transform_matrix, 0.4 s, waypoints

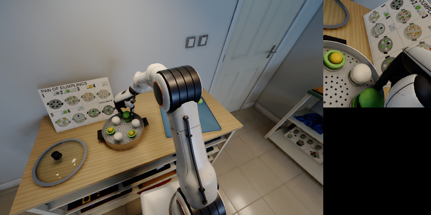R 667 193 111, 0 0 -100, 48 88 0, 28, tips 21 32 176, 21 99 178, 9 63 97, -14 58 86, -31 57 78. Base. Camera 20 134 748, 69 -20 -70, -29 -96 0
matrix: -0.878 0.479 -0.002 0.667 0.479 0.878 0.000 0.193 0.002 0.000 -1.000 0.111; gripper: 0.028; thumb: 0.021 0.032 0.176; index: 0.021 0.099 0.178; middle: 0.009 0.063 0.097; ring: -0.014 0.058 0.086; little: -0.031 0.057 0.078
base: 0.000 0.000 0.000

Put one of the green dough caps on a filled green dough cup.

matrix: -0.878 0.479 -0.001 0.669 0.479 0.878 0.001 0.193 0.001 0.001 -1.000 0.086; gripper: 0.014; thumb: 0.021 0.034 0.177; index: 0.022 0.096 0.177; little: -0.030 0.057 0.078
